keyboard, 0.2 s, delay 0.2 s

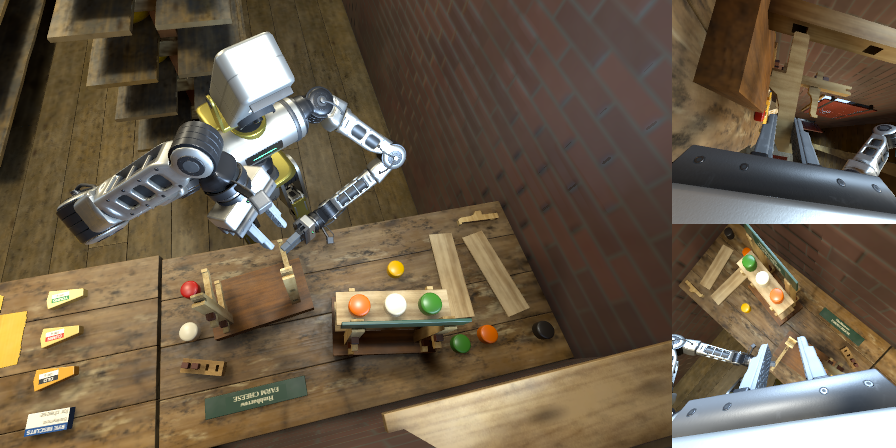R -95 557 249, 40 90 -19, -42 -1 -91, 38. L -130 1028 401, -68 0 -73, 0 -100 0, 21. Base. Camera 1119, 4 90 43, 100 -4 0

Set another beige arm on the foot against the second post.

L> x21
